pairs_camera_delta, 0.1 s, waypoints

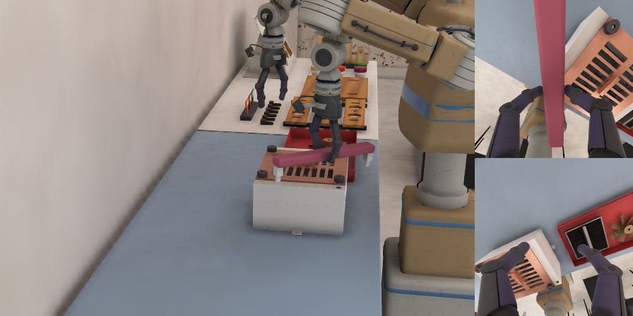R 96 -165 2064, 0 94 34, 61 -27 75, 80, tips 0 -49 146, 0 48 146. L 205 -10 1738, 0 94 34, -45 -31 84, 29, tips 0 23 145, 0 -23 146. Base. Camera 1576, 0 -94 -35

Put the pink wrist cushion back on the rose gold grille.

R: position x=+0 y=+0 z=+0 rotation rx=+0.0 ry=+0.5 rz=+0.1 grip=+1 thumb thumb_x=+0 thumb_y=+0 thumb_z=+0 index index_x=+0 index_y=+0 index_z=+1 | L: position x=+40 y=-27 z=+79 rotation rx=+0.7 ry=-37.3 rz=-13.8 grip=-14 thumb thumb_x=+0 thumb_y=-9 thumb_z=-3 index index_x=+0 index_y=+13 index_z=-4 | base forward=+0 left=+0 turn_left=+0.0
